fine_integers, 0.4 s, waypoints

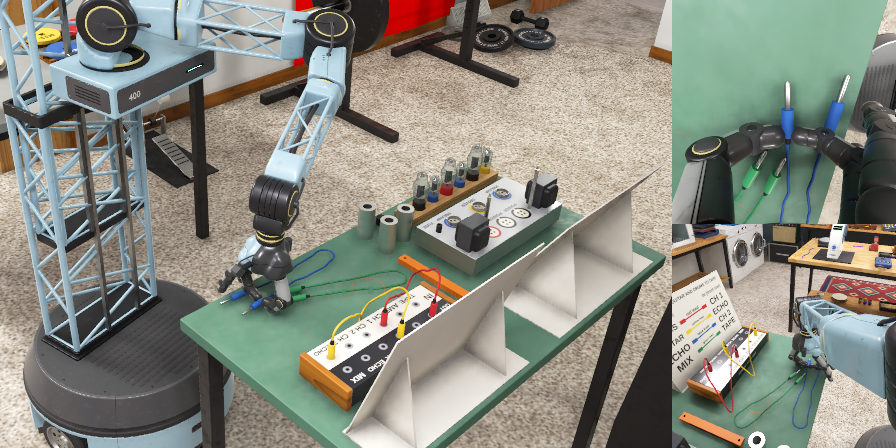R 611 -146 5, -7 -4 -100, -98 17 6, 6, tips 0 -11 156, 30 101 174, 0 18 158, -30 100 174. Base. Camera 1485 -1294 1184, -43 71 -55, 83 55 5
61055,-14569,490,19810,-23388,-270,570,0,-1101,15608,3034,10101,17397,0,1800,15848,-3034,10024,17415,0,0,0

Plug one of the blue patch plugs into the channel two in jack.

61698,-14594,4721,19545,-24435,-290,58,0,359,14665,3034,9950,17487,0,-617,14481,-3034,9474,17611,-2,0,1
